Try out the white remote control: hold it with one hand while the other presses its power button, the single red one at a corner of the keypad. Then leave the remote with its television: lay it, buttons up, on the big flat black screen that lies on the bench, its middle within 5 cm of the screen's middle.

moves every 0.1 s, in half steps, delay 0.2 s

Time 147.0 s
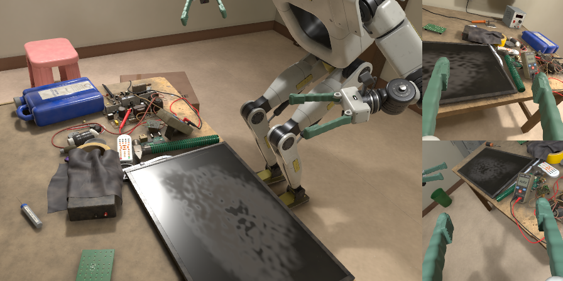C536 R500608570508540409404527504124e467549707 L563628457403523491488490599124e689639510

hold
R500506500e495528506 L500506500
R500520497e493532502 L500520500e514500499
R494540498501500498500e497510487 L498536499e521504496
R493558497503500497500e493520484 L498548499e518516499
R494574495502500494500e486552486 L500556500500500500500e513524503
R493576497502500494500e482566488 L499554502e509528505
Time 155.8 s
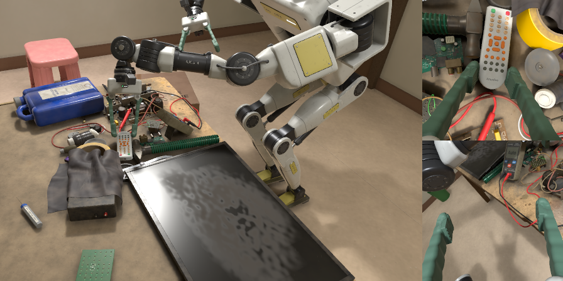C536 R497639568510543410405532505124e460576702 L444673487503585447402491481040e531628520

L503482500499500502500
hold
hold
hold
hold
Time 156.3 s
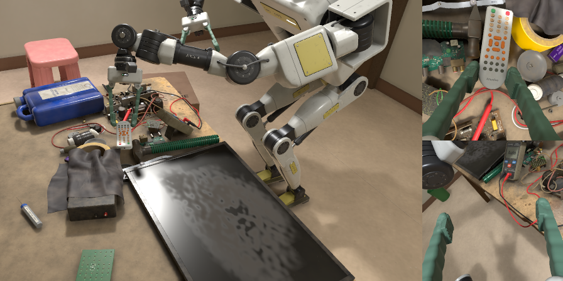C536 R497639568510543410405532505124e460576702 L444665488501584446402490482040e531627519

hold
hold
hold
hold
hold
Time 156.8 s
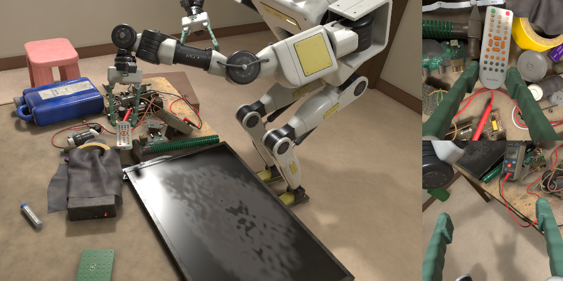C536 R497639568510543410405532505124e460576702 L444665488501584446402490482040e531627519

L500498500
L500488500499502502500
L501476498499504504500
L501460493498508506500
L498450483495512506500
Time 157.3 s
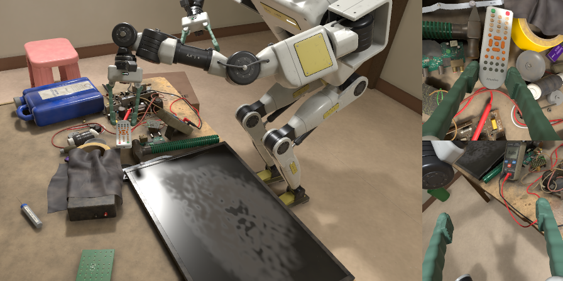C536 R497639568510543410405532505124e460576702 L444664488500584446402489483040e531627519

L487462462489520507500
L478482441485526506500
L474496430483530505500
L473498429482534506500
L476498431483534505500
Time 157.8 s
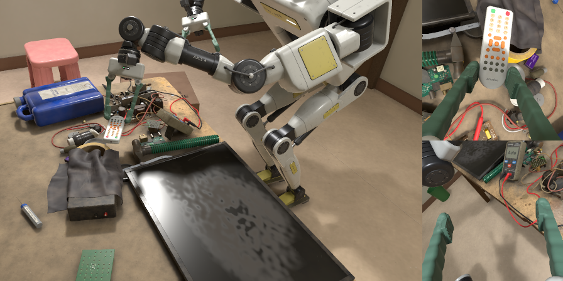C536 R497639568510543410405532505124e460576702 L441655478485579440402483501040e534630511

L479496434483534505500e534524448
L482496436485536503500
L486500437485536503500
L492496440486536501500
L498498442487536500500
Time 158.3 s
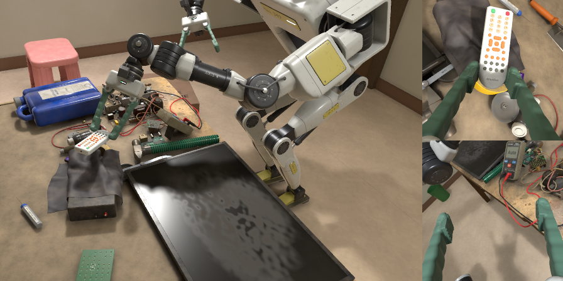C536 R497639568510543410405532505124e460576702 L435655460463569438408483536040e543635498

L506498445488536498500
L510498449488536498500
L519498454490536497500
L527500457491536495500
L536500459495536493500
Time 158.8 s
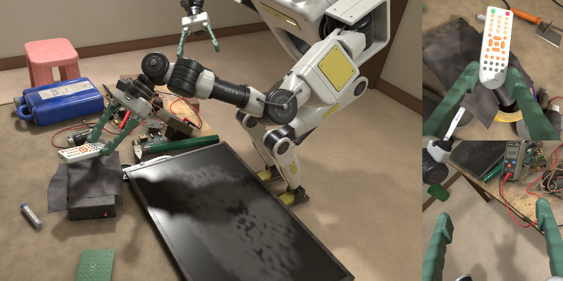C536 R497639568510543410405532505124e460576702 L436655445444563446426490566040e554639485

L543500466496536492500
L554500469498536490500e529508480
L561502472497536487500
L570502477500536487500
L578504480501534486500
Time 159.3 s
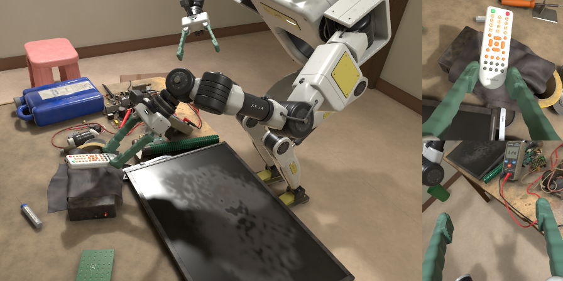C536 R497639568510543410405532505124e460576702 L448655436433565465452498588040e565643477

L578506489503530487500
L576508492503528487500e542462454
L573508495503526487500e569442435
L578508496506524487500e584432429
L582512500509524486500e585436440
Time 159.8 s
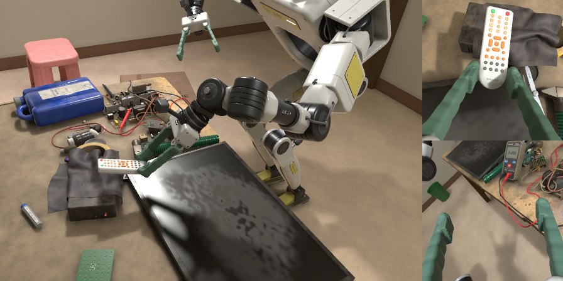C536 R497639568510543410405532505124e460576702 L468656432433573485480501598040e575639468

L591512502509526486500e586436448
L601512505509526486500e591432455
L607514507511526486500e587438465
L605518510511524486500e579448476
L575532509509516489500e558466485
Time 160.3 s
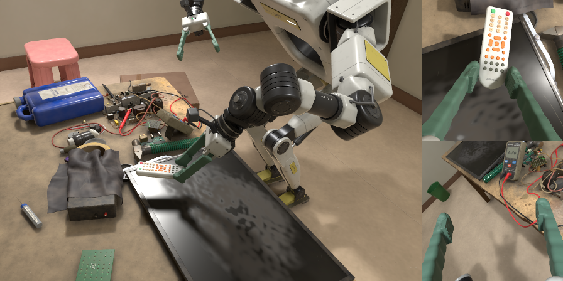C536 R497639568510543410405532504124e460576702 L493659433442581505504497600040e598622452

L534550502e539484493
L507552501501502498500e523496498
L500538500e514500499
L501520498
L501506498
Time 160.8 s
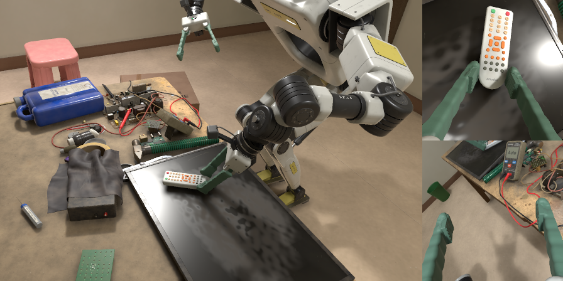C536 R497639568510543410405532505124e460576702 L506670435448584515514491599040e612614449

hold
hold
L500504500502500501516
hold
R500500500
hold
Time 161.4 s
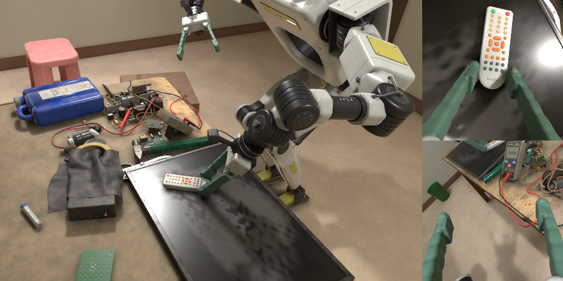C536 R497639568510543410405532505124e460576702 L506671435447584515514491599043e613614449

L494504498
L486500499499500504500e498494499
L469498503498498512500e507494498
L449496505498498519500
L432496507497498526500
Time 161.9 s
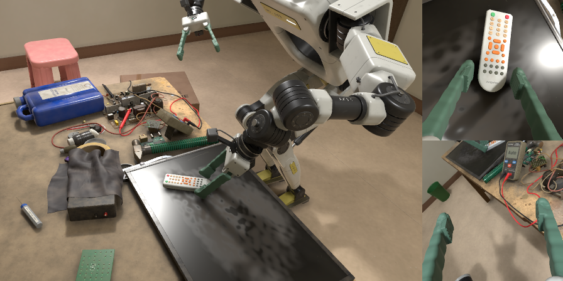C536 R497639568510543410405532505124e460576702 L504671435445582514513492599056e613614449

L424498508495498532500
L430500507496496530500
L447500506497496523500
L466502504497498516500
L486502501
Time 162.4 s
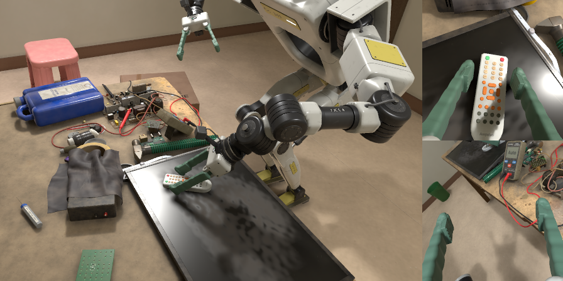C536 R497639568510543410405532505124e460576702 L486671437427568511512498599056e614620450

L497500500
hold
L500500500499500502471
hold
hold
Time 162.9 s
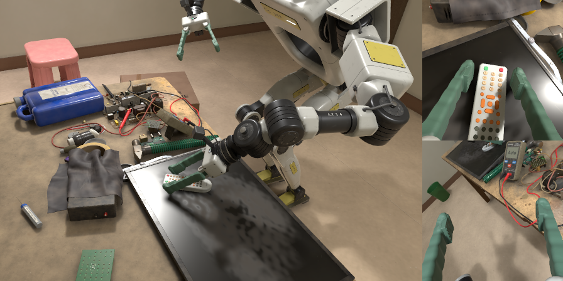C536 R497639568510543410405532505124e460576703 L483671437424564509512500599056e614622450

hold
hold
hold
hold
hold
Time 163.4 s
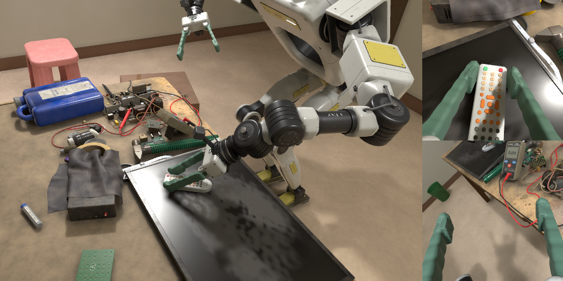C536 R497639568510543410405532505124e460576703 L483671437424564509512500599042e614622450

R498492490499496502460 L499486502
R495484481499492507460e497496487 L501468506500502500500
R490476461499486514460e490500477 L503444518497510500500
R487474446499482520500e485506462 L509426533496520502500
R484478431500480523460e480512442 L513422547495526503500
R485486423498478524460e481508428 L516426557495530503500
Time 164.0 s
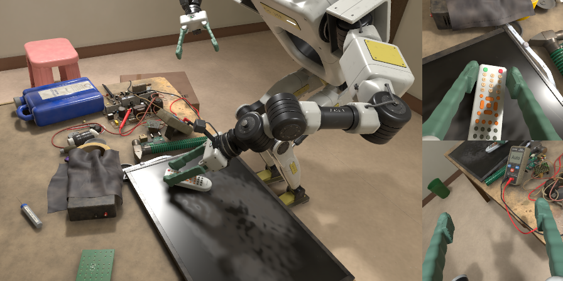C536 R496636563513543411404527499117e459575700 L484664439424564511515501599043e614620450

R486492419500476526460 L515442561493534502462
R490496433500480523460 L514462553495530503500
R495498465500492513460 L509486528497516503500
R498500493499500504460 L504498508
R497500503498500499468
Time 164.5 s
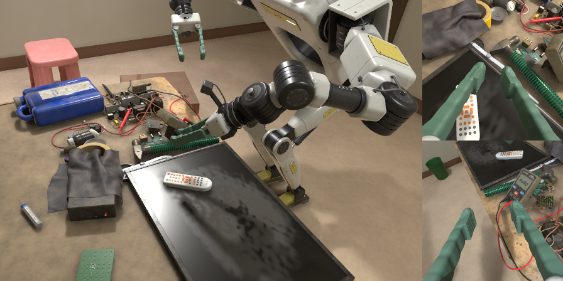C536 R493632544522547414403505478046e455575681 L487647453427563527540508591017e615613448

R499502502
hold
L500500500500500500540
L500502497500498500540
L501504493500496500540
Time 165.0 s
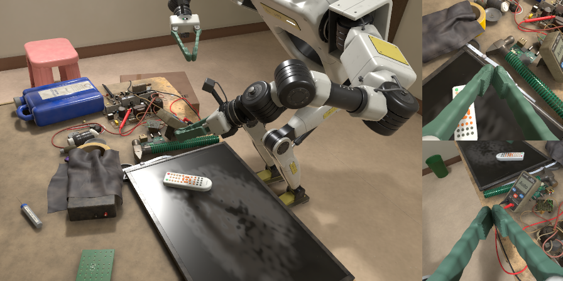C536 R492632543522546414403504477000e455575680 L488647454427562528542508591000e615613448

L500512484501492498540
L499516479504488498540
L500522472505486497536
L501526464505482497500
L499532460505478497500
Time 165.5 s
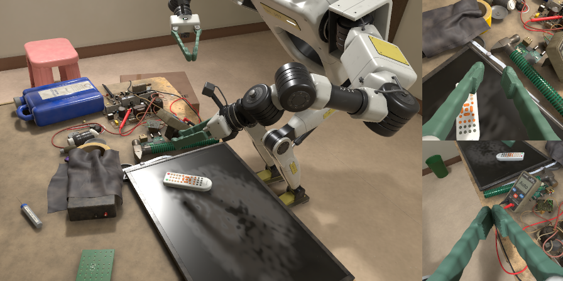C536 R492632543522546414403504478000e455575680 L488649451426562525537507593034e616614448

L498532458505478497500
L497536462504480498500
L493544471504482498500
L489548481501488498500
L487544494
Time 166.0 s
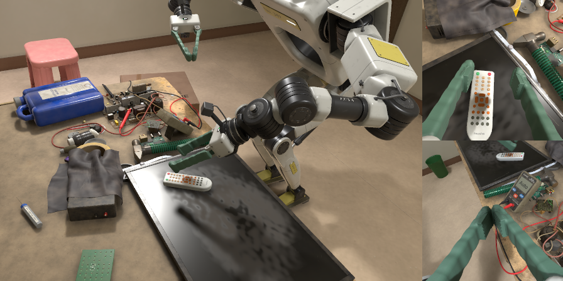C536 R492632543522546414403504478000e455575680 L487657441424564514519501598056e617617449

L489536501
L490530502
L492522501
L494518501
L497512500
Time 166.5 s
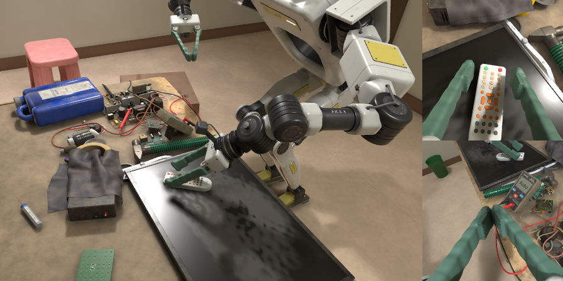C536 R492632543522546414403504478000e455575680 L484668439424564511514500599056e615622450

hold
hold
L500500500500500500471
hold
hold
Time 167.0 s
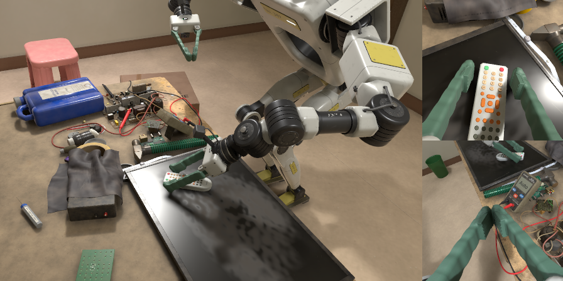C536 R492632543522546414403504478000e455575680 L484671439424564511514500599056e614623450

hold
hold
hold
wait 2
L500486503
L501468506500502500500
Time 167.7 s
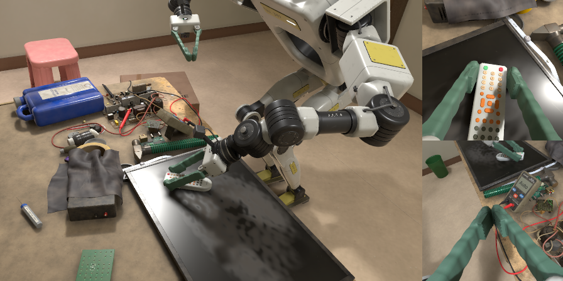C536 R492632543522546414403504478000e455575680 L484671439424564511514500599041e614623450

L505446517497510500500
R498500499 L510430532496518502500
R498500490500496503500 L513420544495524503500
R496498476501492508500 L516420554495530503500
R494498457500488516500 L516438559495534503500
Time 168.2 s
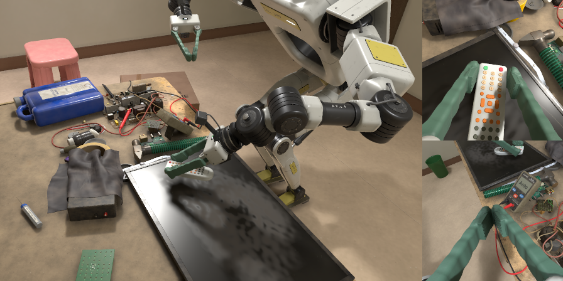C536 R492632542522546414403504478000e455575680 L485661442424564515521502598041e615619449

R494498438501484521500 L518458561492534504500
R491500426500480526500 L518478561492534504500
R489496422499480527500e512476415 L518486561493534505500
R489498422500480528500 L518492561493534505500
R490496420500478528500 L519492562493534505500
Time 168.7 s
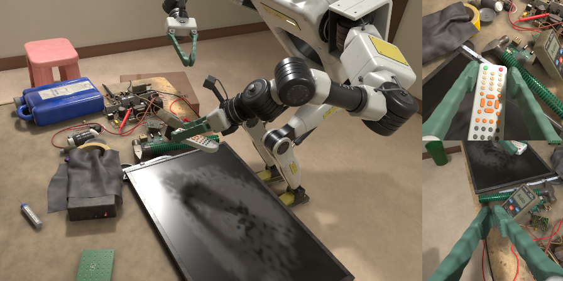C536 R491632529525550417407489465000e456572666 L489646458429563532548510587041e615613448

R490496420500478528500 L519492562493534505500
R492498421500482526500 L518492561492534504500
R509506425499488517500 L517492558492532504500
R524514429500494510500e526504426 L517494552495530503500
R526514446e524502442 L513496538496522502500
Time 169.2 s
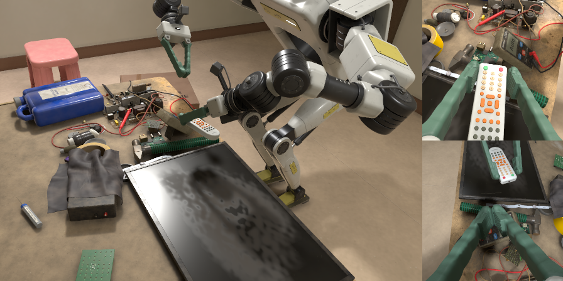C536 R488631508528557423421467447000e462567642 L494644475438562548572519567041e613612448

R518510465 L508496522497514500500
R510504485 L503496513
L501498506500502500500
hold
hold
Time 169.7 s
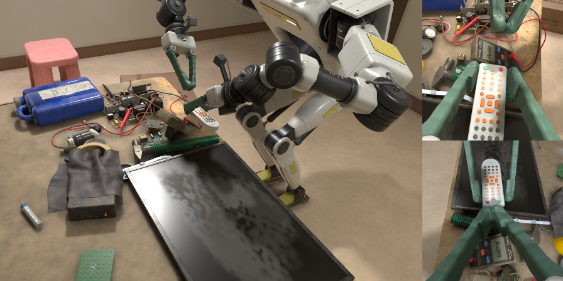C536 R493634495528558424425464445000e467568629 L497643484447563556582522553041e609610449

R505502491500500497500
R512504479501500496500
R519508467
R523510459501502498500
R523514462
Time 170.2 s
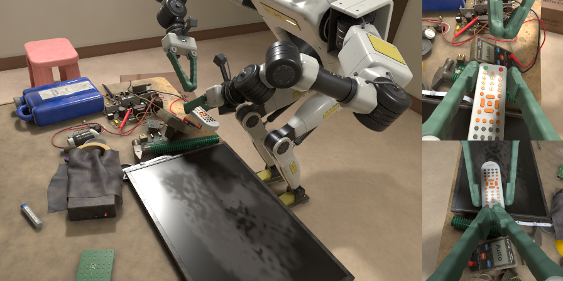C536 R494634493529558424424465445000e467569627 L497643484447563556582522553041e609610449

R517516470
R505518484
R498516493
R497514497
R498512499
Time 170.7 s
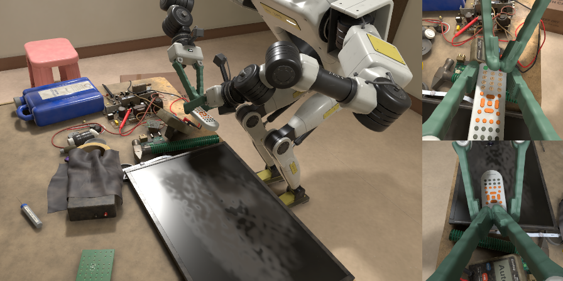C536 R499638484529558424423467445000e471573618 L497643484447563556582522553041e609610449

L500498500
R499508502
hold
hold
R502494501
R502482507
